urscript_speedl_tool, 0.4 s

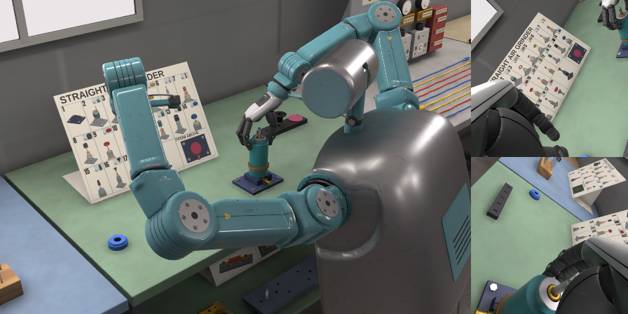R 55 735 1432, -1 100 0, -95 -1 -32, 44, tips 15 17 124, 24 76 125, 6 76 125. L -204 569 1083, 0 100 0, 19 0 -98, 3, tips 15 -34 124, 16 -60 126, 6 -44 74. Base. Camera 861, -1 48 88, 100 1 0

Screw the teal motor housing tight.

speedl(in_tool([0.002, -0.002, 0.003, 0.01, 0.00, 1.40]), a=5) # right
rq_move(177) # right
set_thumb([0.000, 0.000, 0.000]) # right
set_index([0.000, 0.000, 0.000]) # right
set_middle([0.000, 0.000, 0.000]) # right
speedl(in_tool([0.000, 0.000, 0.000, 0.00, 0.00, 0.00]), a=5) # left
rq_move(246) # left
set_thumb([0.000, 0.000, 0.000]) # left
set_index([0.000, 0.000, 0.000]) # left
set_middle([0.000, 0.000, 0.000]) # left
set_base([0.000, 0.000, 0.000])
